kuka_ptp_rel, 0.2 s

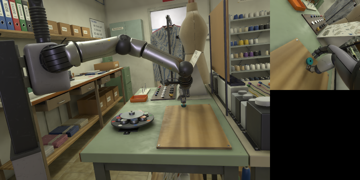R joints 100 1 -46 60 95 -69 -113, 599 -285 25, 0 0 -100, 69 73 0, 35, tips 12 16 105, 20 63 105, 5 63 105, -8 34 56. Torso joints 804. Base. Camera -76 -975 304, 49 85 -20, 85 -52 -11

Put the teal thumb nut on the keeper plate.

PTP_REL {A1 -0.63, A2 0.30, A3 0.43, A4 -0.49, A5 0.08, A6 0.46, A7 -0.22}
GRIP(28.9)
SET_thumb({thumb_x 0.2, thumb_y 5.6, thumb_z -0.1})
SET_index({index_x -0.5, index_y -3.5, index_z 1.0})
SET_middle({middle_x 0.5, middle_y -4.7, middle_z 0.0})
